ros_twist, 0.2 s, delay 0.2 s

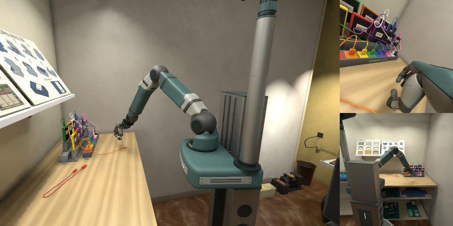R 549 -440 73, 21 -4 -98, 59 -79 16, 12, tips 17 28 106, 18 66 108, 6 43 74. Base. Camera 251 696 501, -6 -98 -20, -100 6 3

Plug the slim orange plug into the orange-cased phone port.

twist: {linear: {x: -0.042, y: -0.020, z: -0.020}, angular: {x: -0.06, y: 0.37, z: 0.33}}
gripper: {position: 0.012}
thumb: {thumb_x: 0.000, thumb_y: 0.000, thumb_z: 0.000}
index: {index_x: 0.000, index_y: 0.000, index_z: 0.000}
middle: {middle_x: 0.000, middle_y: 0.000, middle_z: 0.000}
cmd_vel: {linear: {x: 0.000, y: 0.000}, angular: {z: 0.00}}
